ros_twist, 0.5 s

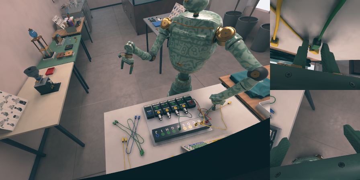R 541 -309 309, 42 0 -91, 0 -100 0, 110. L 95 399 12, -68 0 -73, -1 -100 1, 26. Base. Camera 1033 443 985, -40 -55 -73, -71 69 -13

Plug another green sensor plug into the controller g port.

right_twist: {linear: {x: 0.000, y: 0.000, z: 0.000}, angular: {x: 0.00, y: 0.00, z: 0.00}}
right_gripper: {position: 0.110}
left_twist: {linear: {x: 0.000, y: 0.000, z: -0.001}, angular: {x: 0.00, y: 0.00, z: 0.00}}
left_gripper: {position: 0.000}
cmd_vel: {linear: {x: 0.000, y: 0.000}, angular: {z: 0.000}}
